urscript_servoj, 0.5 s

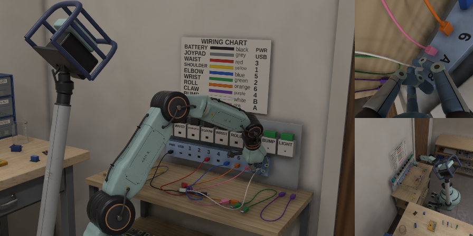R joints 28 18 82 34 45 -44, 613 -218 73, 51 7 -86, 86 -5 51, 17, tips 0 28 101, 10 -1 145, -11 -2 145. Torso joints 48. Base. Camera -941 -801 652, 83 51 -22, 53 -85 1
servoj([0.4883, 0.3228, 1.4375, 0.5855, 0.7793, -0.7607])
rq_move(224)
set_thumb([0.000, 0.028, 0.101])
set_index([0.010, -0.001, 0.145])
set_middle([-0.011, -0.002, 0.145])
set_torso([0.048])
set_base([0.000, 0.000, 0.0000])

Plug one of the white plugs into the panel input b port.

servoj([0.4826, 0.3364, 1.4162, 0.5863, 0.7729, -0.7551])
rq_move(198)
set_index([0.012, 0.014, 0.148])
set_middle([-0.012, 0.015, 0.149])
set_base([0.000, 0.000, 0.0002])
